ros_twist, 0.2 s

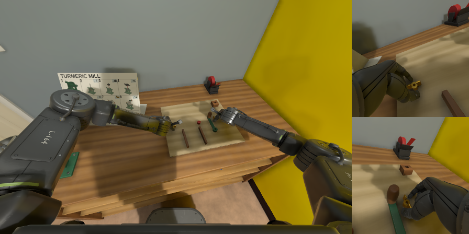R 626 -244 23, 22 30 -93, 81 -59 0, 16, tips 12 19 104, 13 59 105, 6 37 63, -8 34 56, -18 33 51. L 562 21 22, 12 -35 -93, -94 -34 1, 16, tips 13 -19 105, 13 -59 105, 5 -37 62, -8 -33 56, -18 -33 50. Base. Head 0 49. Camera 138 0 599, 65 0 -76, 0 -100 0

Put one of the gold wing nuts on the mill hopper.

right_twist: {linear: {x: 0.000, y: 0.000, z: 0.000}, angular: {x: 0.00, y: 0.00, z: 0.00}}
right_gripper: {position: 0.016}
right_thumb: {thumb_x: 0.000, thumb_y: 0.000, thumb_z: 0.000}
right_index: {index_x: 0.000, index_y: 0.000, index_z: 0.000}
right_middle: {middle_x: 0.000, middle_y: 0.000, middle_z: 0.000}
right_ring: {ring_x: 0.000, ring_y: 0.000, ring_z: 0.000}
right_little: {little_x: 0.000, little_y: 0.000, little_z: 0.000}
left_twist: {linear: {x: -0.004, y: 0.000, z: -0.006}, angular: {x: 0.00, y: 0.00, z: 0.00}}
left_gripper: {position: 0.016}
left_thumb: {thumb_x: 0.000, thumb_y: 0.000, thumb_z: 0.000}
left_index: {index_x: 0.000, index_y: 0.000, index_z: 0.000}
left_middle: {middle_x: 0.000, middle_y: 0.000, middle_z: 0.000}
left_ring: {ring_x: 0.000, ring_y: 0.000, ring_z: 0.000}
left_little: {little_x: 0.000, little_y: 0.000, little_z: 0.000}
cmd_vel: {linear: {x: 0.000, y: 0.000}, angular: {z: 0.00}}
head: {pan: 0.00, tilt: 0.00}
